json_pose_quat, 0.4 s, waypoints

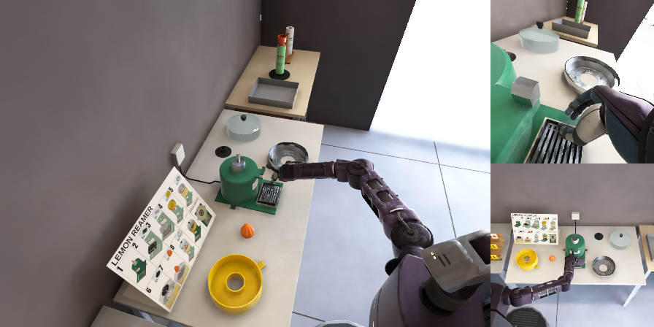R 542 -521 805, 44 10 -89, -5 -99 -14, 19, tips 13 23 104, 20 55 105, 6 55 105, -8 34 54, -18 32 49. Base. Camera 328 345 1823, 26 -65 -72, -93 -36 -2
{"arm": {"position": [0.542, -0.521, 0.805], "rotation": [0.063, -0.972, 0.043, -0.224], "gripper": 0.019, "thumb": [0.013, 0.023, 0.104], "index": [0.020, 0.055, 0.105], "middle": [0.006, 0.055, 0.105], "ring": [-0.008, 0.034, 0.054], "little": [-0.018, 0.032, 0.049]}, "base": [0.000, 0.000, 0.000]}

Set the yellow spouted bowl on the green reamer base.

{"arm": {"position": [0.515, -0.523, 0.841], "rotation": [0.064, -0.972, 0.042, -0.223], "gripper": 0.018, "ring": [-0.008, 0.034, 0.055], "little": [-0.018, 0.032, 0.050]}}
